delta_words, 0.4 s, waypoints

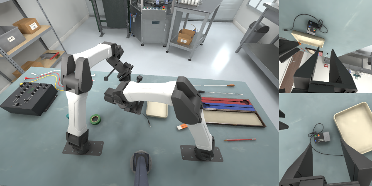R -12 543 421, 25 82 52, 93 -5 -37, 73. L -73 538 527, 66 74 -17, 16 8 98, 30. Camera 640, 0 78 63, 100 0 0

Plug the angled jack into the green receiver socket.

done
